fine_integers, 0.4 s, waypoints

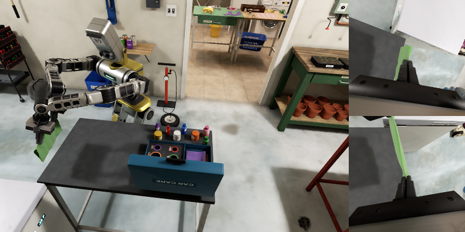R 535 3 226, 34 -12 -93, 55 -78 30, 2. L 662 93 224, 35 -11 -93, 55 -78 30, 2. Base. Camera 863 1047 1040, -63 -43 -65, -59 80 4
53509,338,22555,27309,9229,4287,214,66151,9315,22389,27335,9212,4394,238,0,0,0

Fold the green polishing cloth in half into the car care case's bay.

53819,-960,23165,26852,9284,4313,0,66246,8298,23013,26906,9202,4422,525,-8,4,1
